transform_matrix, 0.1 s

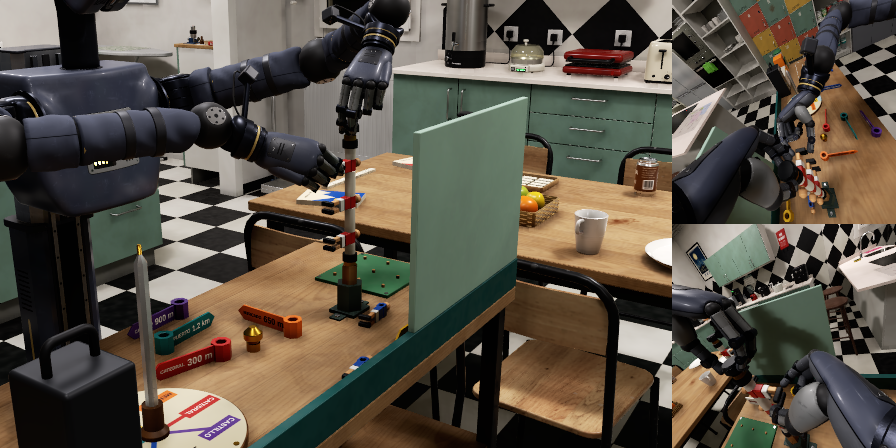R 591 81 284, -2 85 -53, 100 2 0, 16, tips 15 25 124, 15 68 125, 6 44 74, -10 40 66, -21 39 60. L 595 144 351, -13 -5 -99, -35 94 0, 24, tips 15 -27 124, 24 -66 125, 6 -66 125, -10 -43 57, -22 -41 52. Base. Camera 1374 -966 600, -56 77 -30, 81 59 0
right matrix: -0.014 1.000 -0.020 0.591 0.531 0.024 0.847 0.081 0.847 0.001 -0.531 0.284; gripper: 0.016; thumb: 0.015 0.025 0.124; index: 0.015 0.068 0.125; middle: 0.006 0.044 0.074; ring: -0.010 0.040 0.066; little: -0.021 0.039 0.060
left matrix: -0.927 -0.350 -0.134 0.595 -0.347 0.937 -0.049 0.144 0.142 0.001 -0.990 0.351; gripper: 0.024; thumb: 0.015 -0.027 0.124; index: 0.024 -0.066 0.125; middle: 0.006 -0.066 0.125; ring: -0.010 -0.043 0.057; little: -0.022 -0.041 0.052
base: 0.000 0.000 0.000

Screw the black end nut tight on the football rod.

right matrix: -0.014 1.000 -0.020 0.591 0.530 0.025 0.848 0.080 0.848 0.001 -0.530 0.284; thumb: 0.015 0.024 0.124; index: 0.015 0.069 0.125
left matrix: -0.990 0.048 -0.134 0.595 0.048 0.999 0.003 0.142 0.134 -0.003 -0.991 0.351; gripper: 0.009; thumb: 0.014 -0.035 0.122; index: 0.023 -0.062 0.124; middle: 0.006 -0.062 0.124; ring: -0.010 -0.043 0.058; little: -0.021 -0.041 0.053
